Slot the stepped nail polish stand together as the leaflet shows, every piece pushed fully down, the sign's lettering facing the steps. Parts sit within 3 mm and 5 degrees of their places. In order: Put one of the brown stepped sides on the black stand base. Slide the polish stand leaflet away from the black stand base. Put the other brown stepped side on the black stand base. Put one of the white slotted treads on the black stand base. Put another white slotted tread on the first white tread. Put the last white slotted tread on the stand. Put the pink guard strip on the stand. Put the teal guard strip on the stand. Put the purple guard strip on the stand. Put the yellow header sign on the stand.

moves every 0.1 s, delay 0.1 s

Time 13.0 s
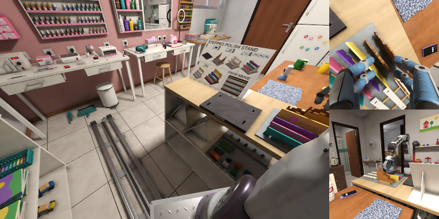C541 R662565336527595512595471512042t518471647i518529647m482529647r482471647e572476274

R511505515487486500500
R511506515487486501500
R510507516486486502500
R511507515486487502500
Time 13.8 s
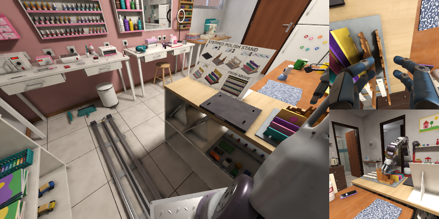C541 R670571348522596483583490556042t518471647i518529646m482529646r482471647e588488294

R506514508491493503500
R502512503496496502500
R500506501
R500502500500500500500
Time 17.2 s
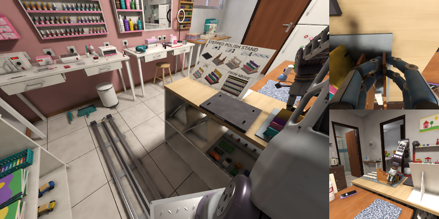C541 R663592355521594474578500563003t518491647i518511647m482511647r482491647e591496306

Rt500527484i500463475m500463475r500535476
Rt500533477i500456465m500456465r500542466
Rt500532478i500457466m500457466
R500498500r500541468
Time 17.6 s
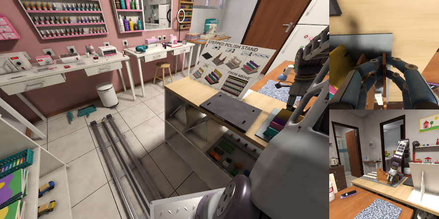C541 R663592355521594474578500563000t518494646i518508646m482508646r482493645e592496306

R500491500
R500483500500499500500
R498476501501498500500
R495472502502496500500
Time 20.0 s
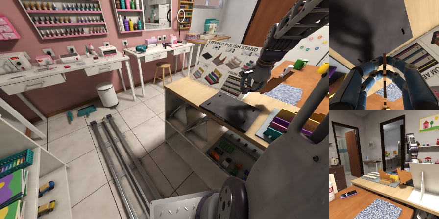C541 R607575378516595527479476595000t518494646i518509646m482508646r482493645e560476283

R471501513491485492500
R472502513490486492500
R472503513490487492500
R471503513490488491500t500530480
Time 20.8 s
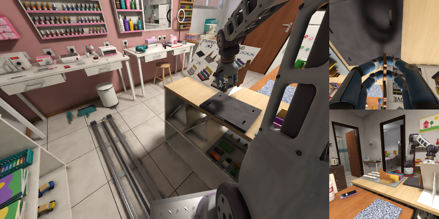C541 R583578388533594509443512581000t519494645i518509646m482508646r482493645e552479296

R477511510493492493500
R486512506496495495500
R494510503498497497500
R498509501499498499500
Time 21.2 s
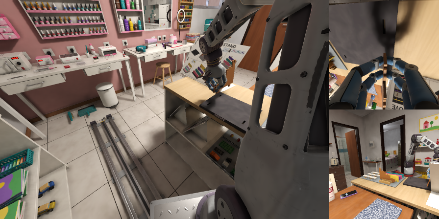C541 R575582391541591505437524574000t519494645i518509646m482508646r482493645e547482303

R500506500
hold
hold
hold
R499500493500499501500
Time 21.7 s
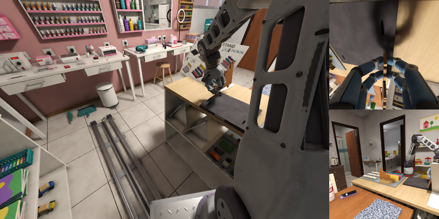C541 R575584391541591505437525574000t519494645i518509646m482508646r482493645e547483304

R497500486
R492501482500498501500i500456465
R488503482500498501500
R484504482500498501500
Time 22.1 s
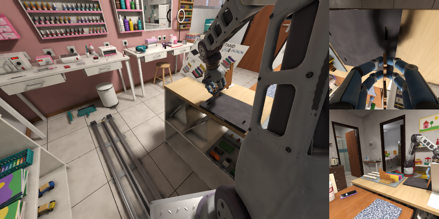C541 R573585387540591506436524573000t519494646i518509646m482508646r482493645e546481301

R482504483500498502500
R482504484
R483505486500499501500
R485505488499499501500
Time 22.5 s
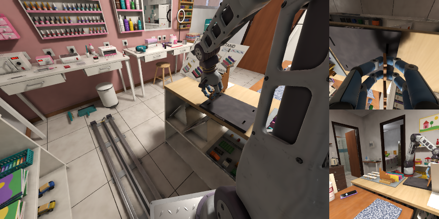C541 R566586380538592507433522571000t519494646i518509646m482508646r482493645e544479295

R489504491
R494502495
hold
hold
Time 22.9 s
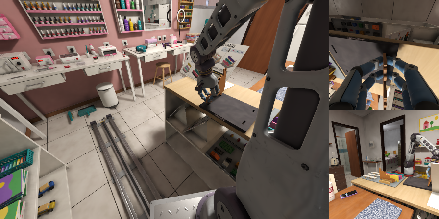C541 R561588376537593506432522570000t519494646i518509646m482508646r482493645e543478293

hold
R500503500501501499500
R500506500502502498500
R500506500
R500504500
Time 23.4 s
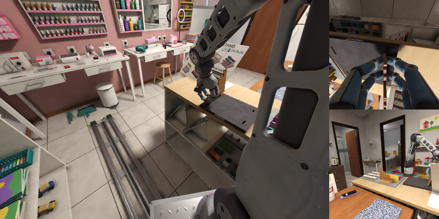C541 R561589376538592507434522571000t519494646i518509646m482508646r482493645e543478294

R500503501
R499503502
R498502503t499529481
R497501503501500500500
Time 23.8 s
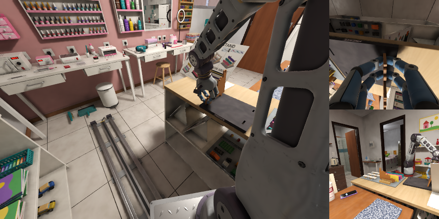C541 R561591376539592507434522572000t519494646i518509646m482508646r482493645e542479295

R499501500504500503500
R501502498507500506500
R503503496509500507500
R503503496509500507500
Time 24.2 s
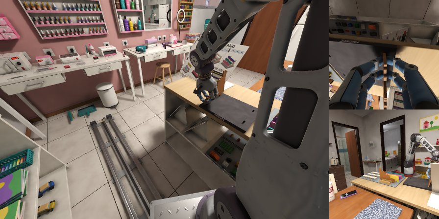C541 R561592377535593512433516573000t518494646i518509646m482508646r482493645e543478293

R502501497506500505500
hold
R500500500
hold
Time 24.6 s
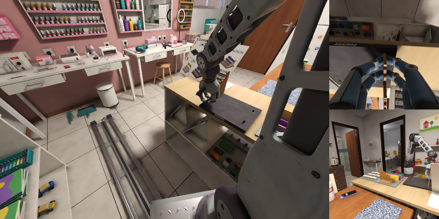C541 R562592376529594519433505574000t518494646i518509646m482508646r482493645e545476288

R500500500501499501500
R501502498504499503500
R503503496507500505500
R502504497505500505500
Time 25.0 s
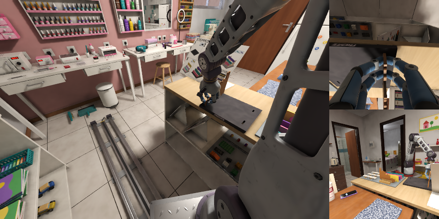C541 R562593375526594523432501573000t518494646i518509646m482508646r482493645e545476287

R501504498
R500504499
R500503499
hold
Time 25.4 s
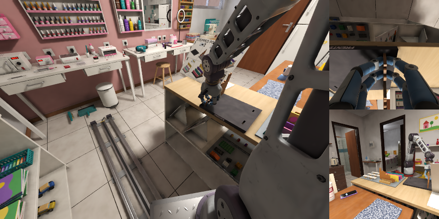C541 R562594375523594526432496573000t518494646i518509646m482508646r482493645e546475286

hold
R500501500t500516492i500474485m500475486r500523487
Rt500499500i500499500m500499500r500501500
Ri500501500m500501500r500500501
R500501500r500500499
Rt500500499m500500499r500500499
Rt500499500i500500499r500500499
Rt500495500i500504500m500504500r500496500
Rt500494500r500496500
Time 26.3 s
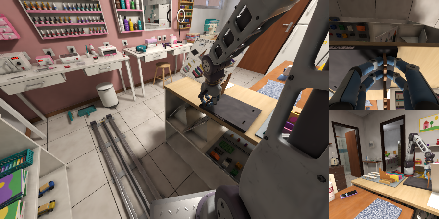C541 R562594375523594526432496573003t518491646i518511646m482511646r482490646e546475286

R501495500t500493500i500505500m500504500r500495500
R501487500t500490501i500509500m500506500r500494500
R500477500t500490501i500510500m500508500r500491501
R500472500500501501500t500490501i500510501m500511501r500489501
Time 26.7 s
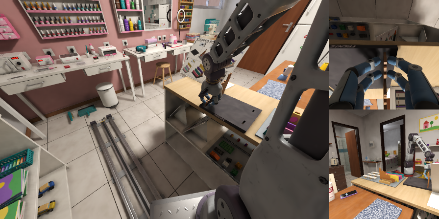C541 R563592375523594526432496573016t518484646i518516646m482515646r482485646e546475284

R502467501500505504500t500492500i500508500m500510500r500489500
R504465502499509509500i500505500r500493500
R506465503498511512500i500503500m500504500r500496500
R508467504497512514500
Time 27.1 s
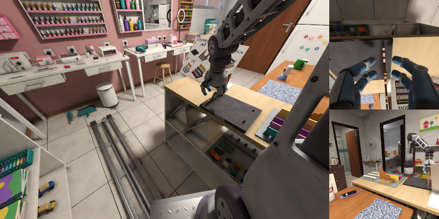C541 R563579375519595524437493577038t518473646i518527646m482526646r482474646e547473278

R511470505497513514500
R513473506497513514500
R515476507498513514500
R516478507498513514500
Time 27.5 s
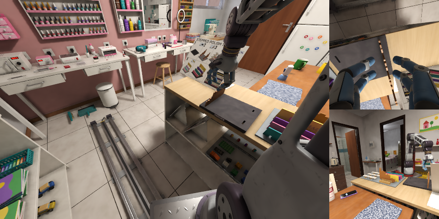C541 R567566377503598518454485588039t518472646i518528646m482528647r482472647e549473277

R518481507498513514500
R519484508497512514500
R519485508497512514500
R519487509498513514500
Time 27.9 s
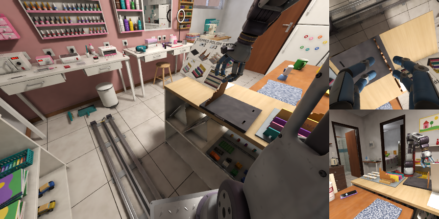C541 R573558380486598516475481595039t518472646i518528647m482528647r482472647e554474282

R520488508498513514500
R521490509498513514500
R521492509498513514500
R521492509498513514500
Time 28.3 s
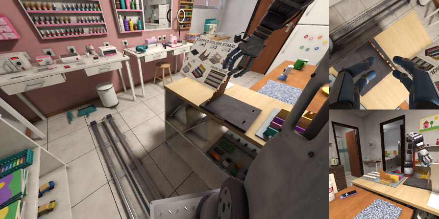C541 R581552383470594517496481598039t518472646i518528647m482528647r482472647e561477288

R521493509498513514500
R521493509498513514500
R521493508497513514500
R521493508497513514500
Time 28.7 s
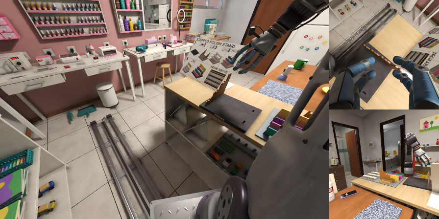C541 R590549387455587521518485597039t518472646i518528647m482528647r482472647e569481294

R521494509498513514500
R521494509498513514500
R520494509498512514500
R520494509498512514500
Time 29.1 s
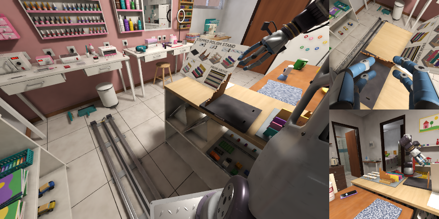C541 R598546391443577528538495592039t518472646i518528647m482528647r482472647e578486298

R521494510498513514500
R521494511498513514500
R521495511498513514500
R521496512498513514500
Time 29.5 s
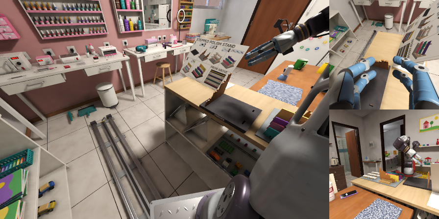C541 R606543395434566536554507584039t518472646i518528647m482528647r482472647e586491301

R521496514498513514500
R520498516498513514500
R520500518498513514500
R518501520499513514500
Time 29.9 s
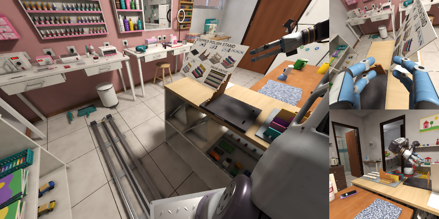C541 R615541401430554547565522573039t518472646i518528647m482528647r482472647e594496304

R514505524499513514500
R510509526498513514500
R507514529498513514500
R504515530498513513500
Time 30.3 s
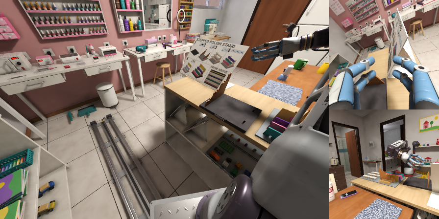C541 R621542411430541558571538559039t518472646i518528647m482528647r482472647e599503308

R502515526499510510500
R501511520500505505500
R501506512
R500503505500501500500
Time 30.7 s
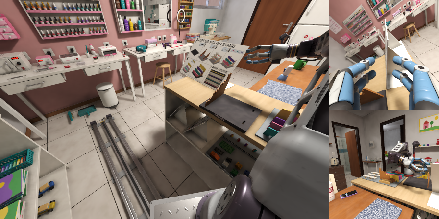C541 R622547422433532566572549549039t518472646i518528647m482528647r482472647e601508313

hold
hold
R499500501m500499500
R495502506t500503500i500496500m500496500r500504500
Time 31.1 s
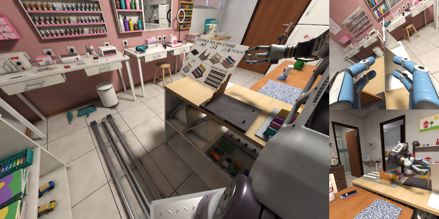C541 R622548423433532567572549548039t518472646i518528647m482528647r482472647e601508313

R490505511t500504500i500495500m500495500r500505500
R485508515t500504500m500495500r500505500
R484509517t500504500i500495500m500495500r500505500
R486508515t500504500i500495500m500495500r500505500
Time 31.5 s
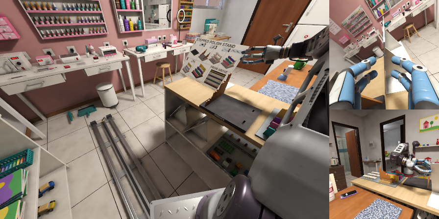C541 R619550427433532567572549548032t518476646i518524646m482523647r482476647e600509316

R489506512t500504500i500495500m500495500r500505500
R493503506t500504500i500495500m500495500r500505500
Rt500504500i500495500m500495500r500505500
Rt500504500i500495500m500495500r500505500
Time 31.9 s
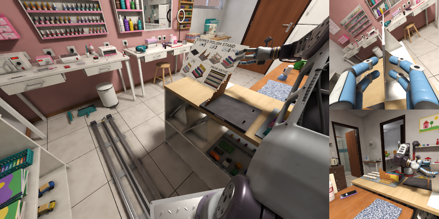C541 R614553432433532567572549548022t518481646i518518647m482518647r482482647e598511318

Rt500504500i500495500m500495500r500505500
Rt500504500i500495500m500495500r500505500
Rt500504500i500495500m500495500r500505500
Rt500504500i500495500m500495500r500505500
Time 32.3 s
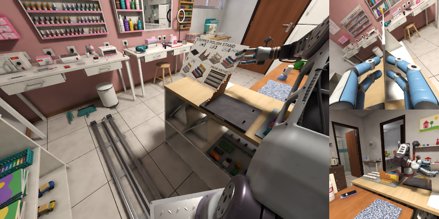C541 R614553432433532567572549548011t518485646i518513647m482512647r482487647e598510318

Rt500504501i500495500m500495500r500505500
Rt500504501i500495500m500494500r500505500
Rt500504501i500498500m500500499r500501500
R501500500t501506499i500500499
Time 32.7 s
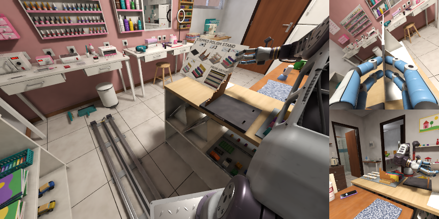C541 R614553432433532567572549548002t518490647i518508647m482508647r482491647e598510318

R503500499500499500500t501513493i500481490m500480490r500520490
R507500496t500523485i500465476m500463476r500536476
R513499493500498500500t500530478i500455463m500454463r500544464
R517498491500497500500i500457465m500456465
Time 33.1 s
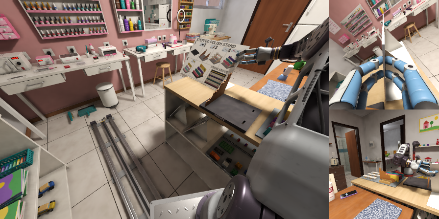C541 R615553431433532566572549549000t519494646i518507646m482507646r482494646e599511318

R520499490500496500500r500543465
R521500489500496500500
R521500487500497501500t500529480i500457466
R519500484500498501500
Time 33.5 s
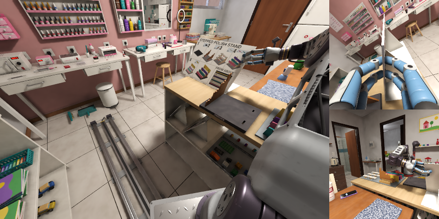C541 R623552427429533563570549552000t518494645i518506646m482506646r482494646e604516318

R518499482
R517499481
R516499482
R515500481
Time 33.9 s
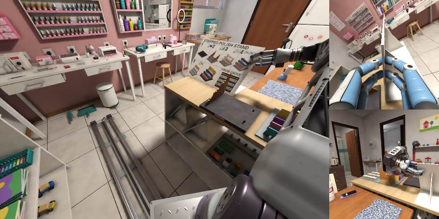C541 R630552420428532562568550554000t518494646i518506646m482506646r482494646e609518316

R514500483
R513499485
R510500489
R507501491
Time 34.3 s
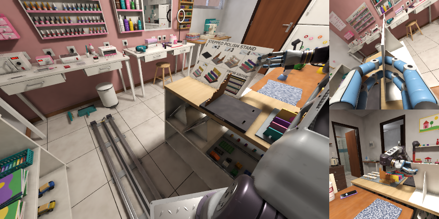C541 R636552413428532562568550554000t518494646i518506646m482506646r482494646e611517312

hold
hold
hold
hold
hold
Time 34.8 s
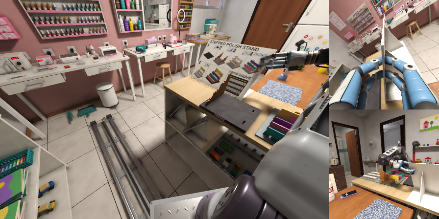C541 R638553411428532562568550554000t518494646i518506646m482506646r482494646e612517311

Rt500516491i500475486m500475486r500525486
Rt500501500i500499500m500499500r500501500
Rt500499500i500501500m500501500r500499500
hold
Rt500500499i500500499m500500499r500500499
Rt500500499r500500499
Rt500496499i500504499m500504499r500496499
Rt500490500i500508500m500509500r500490500
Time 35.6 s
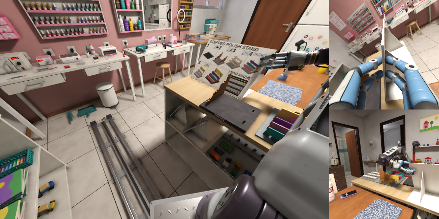C541 R638553411428532562568550554001t518492646i518509646m482509646r482491647e612517311

Ri500509500m500509500r500491500
Rt500495501i500506501m500506501r500495501
Ri500502501
Rm500500501
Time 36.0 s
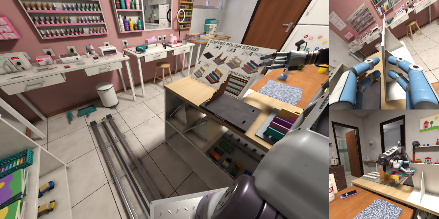C541 R638552411428532562568550554018t518482646i518517646m482517646r482483646e612517311

Rm500499500
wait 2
R507497494t500497500i500503500m500504500r500496500
R514494489t500493500i500507500m500507500r500493500
R519491484500500499500t500490500i500510500m500510500r500490500
R521491482499499498500t500491500i500510500m500510500r500490500
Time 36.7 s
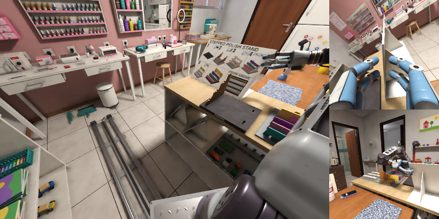C541 R641551409428532562568550554023t518480646i518519647m482520647r482480647e614518310

R523489476495498494500t500494500
R524491471492496489500
R519491468490495486500
R515496469489495485500
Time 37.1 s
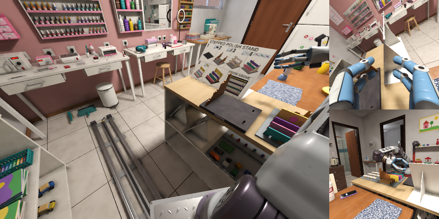C541 R650547399430542557571547553042t518471646i518529647m482529647r482471647e618520307

R510496469489495485500
R507499470489495485500
R504500471488495485500
R503501472488495485500
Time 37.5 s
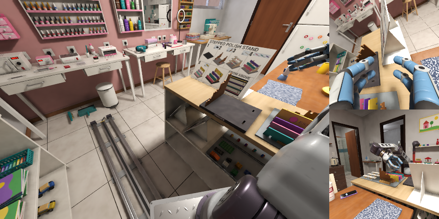C541 R655547386438564545577539551043t518471646i518529647m482530647r482471647e617516304

R502502473488495485500
R501502473489494484500
R501501473488494484500
R501502473488495485500
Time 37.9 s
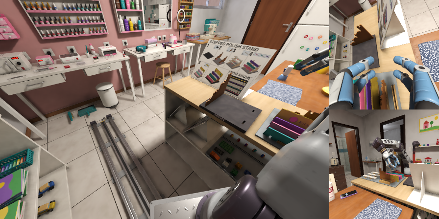C541 R656548374451582529581530551043t518471646i518529647m482530647r482471647e611507301

R501503474488495485500
R501502473489495484500
R501502474489495484500
R501502473488495485500
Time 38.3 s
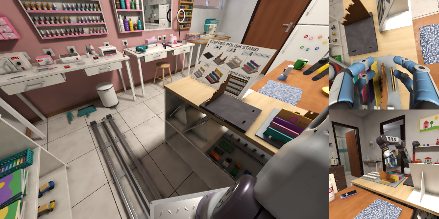C541 R658550362469594512582520553043t518471646i518529647m482530647r482470647e602498297

R501505473488495485500
R501507472488494485500
R500511473489494485500
R501516474489495484500
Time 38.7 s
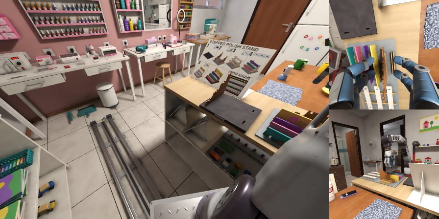C541 R659552350490599495582511556043t518471646i518529647m482530647r482470647e592490293

R500522476489495484500
R500528480489495485500
R499529487491496488500
R499527494493497491500
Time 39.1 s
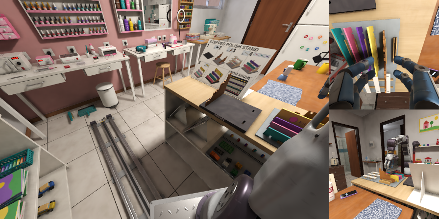C541 R660561340512597479579503561043t518471646i518529647m482530647r482470647e584484289

R500520498496499495500
R500514500
R500506500500500499500
hold
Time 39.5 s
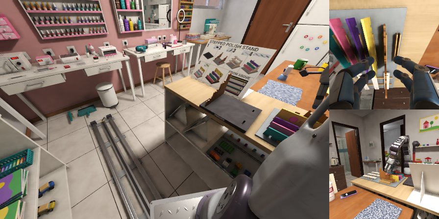C541 R660569338521594474578500563043t518471646i518529647m482530647r482470647e582484291

hold
hold
R503506498t500501500i500498500m500498500r500502500
R506512495499500500500t500505500i500494500m500495500r500506500
